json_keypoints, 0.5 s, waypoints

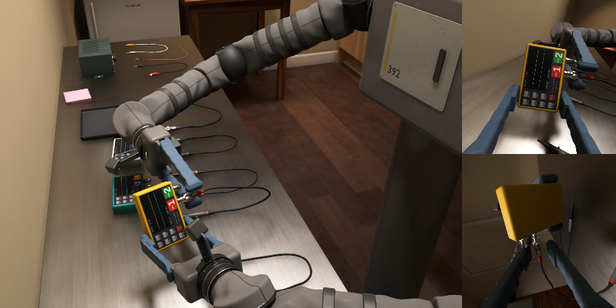R 558 -32 970, -19 97 -14, 3 -14 -99, 28. L 622 22 931, 18 -96 -23, -98 -18 -1, 69. Camera 750 601 1490, -33 -77 -55, -92 40 -1
{"right": {"points": [581.6, -148.2, 987.3, 557.6, -28.3, 994.0, 558.9, -35.2, 946.2]}, "left": {"points": [600.3, 136.7, 959.2, 578.1, 13.9, 930.8, 665.4, 30.1, 931.4]}}

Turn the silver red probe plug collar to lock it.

{"right": {"points": [567.9, -204.1, 1011.6, 547.3, -83.6, 1005.3, 551.1, -95.1, 958.5]}, "left": {"points": [615.8, 133.4, 976.4, 593.6, 18.1, 929.8, 671.7, 29.7, 930.7]}}
